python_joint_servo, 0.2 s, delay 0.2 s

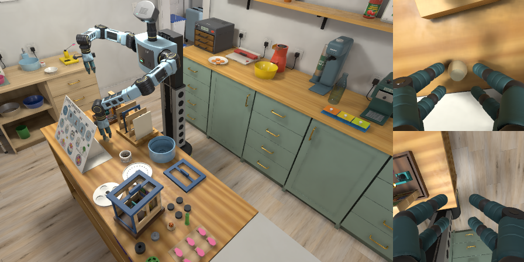R joints 104 69 -92 117 -81 98 -32, 414 -278 283, 0 -1 -100, -17 -99 1, 27, tips 19 -22 131, 19 22 131, -19 21 131, -19 -21 131. L joints 81 21 -108 57 -85 68 118, 576 160 46, -1 0 -100, 16 99 0, 36, tips 19 26 131, 19 -26 131, -19 -26 131, -19 26 131. Torso joints 723. Base. Camera 1015 1425 1100, -55 -55 -63, -73 69 4
right.servo_j([1.812, 1.210, -1.602, 2.043, -1.411, 1.709, -0.556])
right.gripper.move(0.027)
right.move_thumb(0.019, -0.022, 0.131)
right.move_index(0.019, 0.022, 0.131)
right.move_middle(-0.019, 0.021, 0.131)
right.move_ring(-0.019, -0.021, 0.131)
left.servo_j([1.416, 0.358, -1.886, 0.991, -1.484, 1.183, 2.051])
left.gripper.move(0.036)
left.move_thumb(0.019, 0.026, 0.131)
left.move_index(0.019, -0.026, 0.131)
left.move_middle(-0.019, -0.026, 0.131)
left.move_ring(-0.019, 0.026, 0.131)
torso.move(0.723)
base.move(0.000, 0.000, 0.000)

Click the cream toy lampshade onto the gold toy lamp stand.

right.move_middle(-0.019, 0.022, 0.131)
right.move_ring(-0.019, -0.022, 0.131)
left.servo_j([1.354, 0.312, -1.890, 0.902, -1.490, 1.141, 2.017])
